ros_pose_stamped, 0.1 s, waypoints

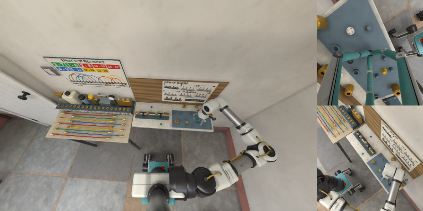R 474 -354 32, 0 0 -100, -46 89 0, 7, tips 0 -8 198, 9 6 198, -9 4 198. Base. Camera 123 -9 981, 47 1 -88, 1 -100 -1
pose: {position: {x: 0.4739, y: -0.3540, z: 0.0318}, orientation: {x: -0.234, y: 0.972, z: 0.000, w: 0.001}}
gripper: {position: 0.0069}
thumb: {thumb_x: 0.0000, thumb_y: -0.0085, thumb_z: 0.1978}
index: {index_x: 0.0093, index_y: 0.0059, index_z: 0.1984}
middle: {middle_x: -0.0093, middle_y: 0.0041, middle_z: 0.1984}
base: {forward: 0.0000, left: 0.0000, turn_left: 0.000}

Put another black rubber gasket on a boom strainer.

pose: {position: {x: 0.4766, y: -0.3401, z: 0.0405}, orientation: {x: -0.235, y: 0.972, z: 0.003, w: 0.004}}
thumb: {thumb_x: 0.0000, thumb_y: 0.0055, thumb_z: 0.1928}
index: {index_x: -0.0107, index_y: -0.0062, index_z: 0.1893}
middle: {middle_x: 0.0108, middle_y: -0.0060, middle_z: 0.1894}
base: {forward: 0.0000, left: 0.0002, turn_left: 0.000}
